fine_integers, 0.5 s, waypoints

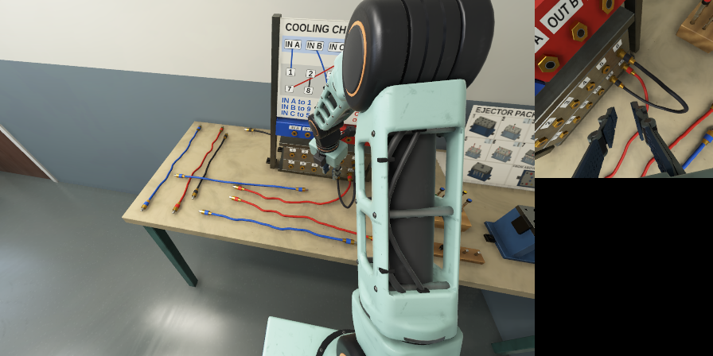R 587 27 131, 32 -24 -92, -60 -80 -1, 30. Base. Head 10 47. Camera -1 149 695, 67 12 -73, 18 -98 0
58733,2669,13147,28062,-9394,5918,3039,0,0,0,1786,8181

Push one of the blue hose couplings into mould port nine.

58819,9775,10591,23250,-16645,5045,3040,-6,0,0,1786,8182
